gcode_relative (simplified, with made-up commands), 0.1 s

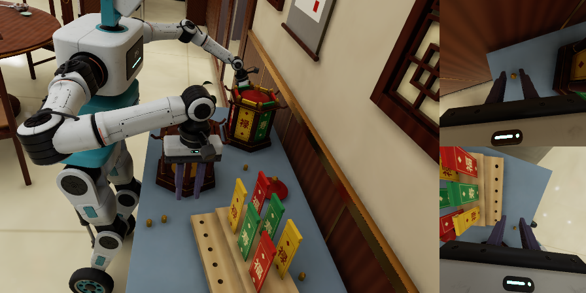R 401 -450 273, 0 0 -100, -96 -29 0, 35. L 649 516 57, 50 -2 -87, -2 -100 1, 34. Base. Camera 431 -1027 834, 4 82 -57, 99 5 15

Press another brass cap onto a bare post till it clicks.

G4 P0
